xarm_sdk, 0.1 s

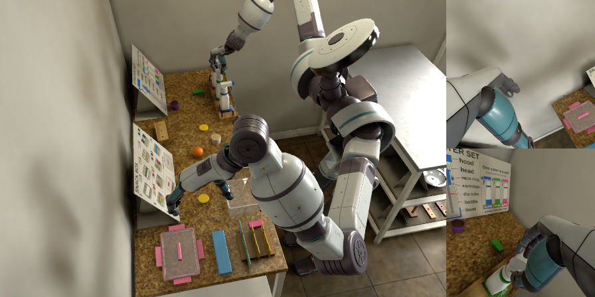R 397 -700 234, 3 -1 -100, 46 -89 2, 38, tips 21 29 153, 34 87 154, 9 88 154. L 664 446 634, 0 0 -100, -100 0 0, 119, tips 21 14 152, 30 -130 154, 6 -130 154. Base. Camera 703 981 1398, -12 -67 -73, -98 21 -3
right.set_servo_cartesian([397.5, -700.4, 234.0, 178.9, -1.2, 27.6])
right.set_gripper_position(275)
right.move_thumb(21.4, 28.5, 152.8)
right.move_index(34.2, 87.1, 154.4)
right.move_middle(9.3, 87.7, 154.2)
left.set_servo_cartesian([664.4, 445.7, 633.9, 179.9, 0.1, -90.0])
left.set_gripper_position(850)
left.move_thumb(21.4, 13.5, 151.9)
left.move_index(29.9, -129.6, 153.6)
left.move_middle(5.8, -130.1, 154.5)
base.move(0.0, 0.0, 0.0)

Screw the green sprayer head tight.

right.set_servo_cartesian([397.5, -700.3, 251.0, 178.9, -1.2, 45.1])
right.set_gripper_position(273)
right.move_thumb(21.4, 28.7, 152.8)
right.move_index(35.1, 87.8, 154.2)
right.move_middle(9.3, 87.6, 154.3)
left.set_servo_cartesian([663.8, 446.9, 633.7, 179.9, 0.0, -90.0])
base.move(-0.1, -0.1, 0.0)
